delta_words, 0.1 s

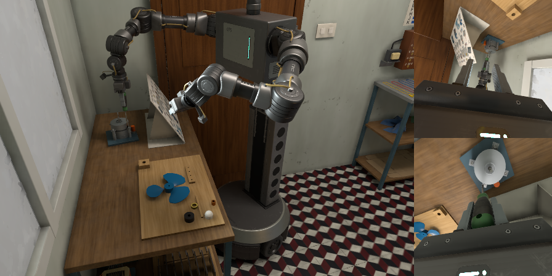R -430 620 1385, 0 100 0, -7 0 100, 33. L -126 515 1069, -45 62 64, -82 0 -57, 40. Base. Camera 842, -1 52 86, 100 2 0

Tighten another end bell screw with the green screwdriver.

R down 2 cw 1 close 13 L left 1 tipaway 0 B500500500
